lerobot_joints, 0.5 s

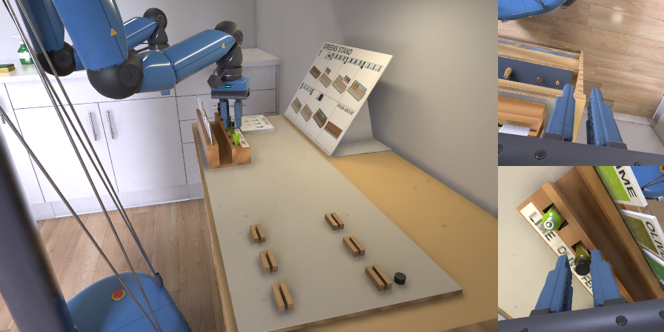R joints -17 6 98 0 -103 -27, 452 -98 98, 0 0 -100, -70 72 0, 25. L joints 9 -3 114 1 -111 -30, 404 265 134, 0 -1 -100, 37 93 -1, 19. Torso joints 778. Base. Camera -3 -861 387, 50 75 -43, 83 -56 -3
{"right_j1.pos": -17.4, "right_j2.pos": 5.5, "right_j3.pos": 97.7, "right_j4.pos": 0.2, "right_j5.pos": -103.0, "right_j6.pos": -26.7, "right_grip.pos": 26, "left_j1.pos": 9.1, "left_j2.pos": -2.9, "left_j3.pos": 113.9, "left_j4.pos": 0.8, "left_j5.pos": -111.1, "left_j6.pos": -30.3, "left_grip.pos": 20, "t1.pos": 778.1, "forward.pos": 0.0, "left.pos": 0.0, "turn_left.pos": 0.0}

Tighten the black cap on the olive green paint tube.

{"right_j1.pos": -17.7, "right_j2.pos": 5.6, "right_j3.pos": 97.6, "right_j4.pos": -0.3, "right_j5.pos": -103.2, "right_j6.pos": -32.7, "right_grip.pos": 0, "left_j1.pos": 9.1, "left_j2.pos": -2.9, "left_j3.pos": 113.9, "left_j4.pos": 0.8, "left_j5.pos": -111.1, "left_j6.pos": -30.3, "left_grip.pos": 20, "t1.pos": 778.2, "forward.pos": -0.1, "left.pos": 0.0, "turn_left.pos": 0.0}
